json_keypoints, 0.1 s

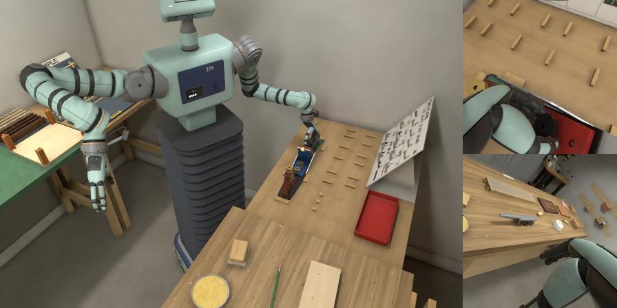R 396 -466 420, 0 0 -100, 87 -50 0, 81, tips 13 -10 103, 18 89 104, 3 90 105. L 214 433 78, 37 -61 -70, -4 -77 64, 25, tips 13 -20 104, 20 -57 105, 5 -57 104. Base. Camera 1144 -491 1081, -68 37 -63, 52 86 -5
{"right": {"points": [395.2, -466.6, 540.2, 352.1, -441.1, 420.1, 439.4, -491.0, 420.3], "thumb": [12.6, -10.4, 103.3], "index": [17.8, 89.0, 104.3], "middle": [3.4, 89.6, 105.3]}, "left": {"points": [169.3, 505.4, 162.6, 212.6, 415.3, 92.4, 214.6, 450.0, 63.7], "thumb": [12.6, -19.6, 104.2], "index": [20.1, -57.5, 104.9], "middle": [4.8, -57.0, 104.4]}, "base": [0.0, 0.0, 0.000]}

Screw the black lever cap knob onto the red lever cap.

{"right": {"points": [395.5, -466.5, 540.3, 352.1, -441.0, 420.3, 439.4, -491.0, 420.3]}, "left": {"points": [169.6, 504.3, 161.0, 211.7, 419.7, 85.5, 215.6, 443.7, 67.0], "thumb": [14.0, -36.9, 99.5], "index": [18.7, -48.1, 102.4], "middle": [5.3, -50.7, 103.0]}, "base": [0.1, 0.0, 0.000]}
